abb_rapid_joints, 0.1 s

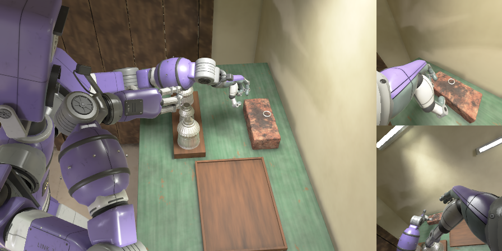R joints 120 27 -50 136 -117 86 -48, 359 91 491, 8 87 -49, 100 -7 4, 96, tips 15 -12 123, 21 106 124, 4 106 125, -13 107 122. L joints 57 50 -17 90 26 -75 84, 615 439 154, 44 -23 -87, -45 -89 1, 31, tips 16 -15 107, 16 -79 108, 6 -44 74, -10 -40 66. Torso joints 446. Base. Camera 495 -559 1060, -6 69 -72, 100 8 -1
T_ROB_R: MoveAbsJ [120.0,26.8,-49.9,136.4,-117.2,86.0,-47.9], vmax, fine, tool0;
T_ROB_R: g_MoveTo 96.0;
T_ROB_R: Set_thumb [14.9,-12.1,123.1];
T_ROB_R: Set_index [21.1,105.6,124.2];
T_ROB_R: Set_middle [4.0,106.3,125.3];
T_ROB_R: Set_ring [-12.5,106.7,121.6];
T_ROB_L: MoveAbsJ [57.2,50.3,-16.5,90.5,26.1,-74.5,83.7], vmax, fine, tool0;
T_ROB_L: g_MoveTo 30.8;
T_ROB_L: Set_thumb [16.1,-15.4,107.1];
T_ROB_L: Set_index [16.3,-78.6,107.9];
T_ROB_L: Set_middle [6.2,-43.7,74.2];
T_ROB_L: Set_ring [-10.3,-40.0,65.8];
Set_torso [446.3];
Set_base [0.0,0.0,0.0];

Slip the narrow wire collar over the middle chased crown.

T_ROB_R: MoveAbsJ [119.9,26.8,-49.9,136.5,-117.2,86.0,-48.0], vmax, fine, tool0;
T_ROB_L: MoveAbsJ [65.9,42.2,-20.4,73.9,17.3,-70.2,85.3], vmax, fine, tool0;
T_ROB_L: g_MoveTo 30.9;
T_ROB_L: Set_thumb [15.4,-14.7,107.0];
T_ROB_L: Set_index [15.5,-79.0,107.2];
T_ROB_L: Set_middle [6.3,-43.9,73.6];
T_ROB_L: Set_ring [-10.4,-40.0,65.3];
